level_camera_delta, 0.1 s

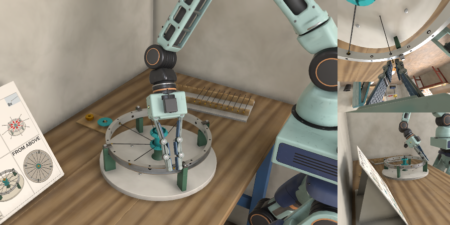R 32 635 806, 15 80 -58, 97 1 25, 13. Base. Camera 752, 2 51 86, 100 -3 0

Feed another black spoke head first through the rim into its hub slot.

R495491520500500500500
